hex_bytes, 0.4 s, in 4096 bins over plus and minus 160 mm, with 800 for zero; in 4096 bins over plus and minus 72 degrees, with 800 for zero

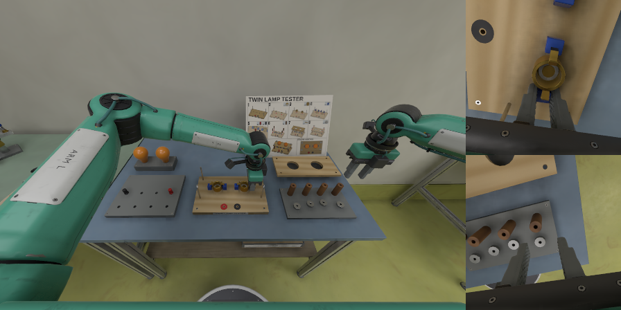R 422 412 352, 0 100 -1, 100 0 -6, 38. L 76 516 384, 0 100 0, -1 0 100, 17. Base. Head 0 42. Camera 554, 0 67 74, 100 0 0

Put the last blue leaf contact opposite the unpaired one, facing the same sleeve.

800800800800800800A77800800800800800800B15800800800800800
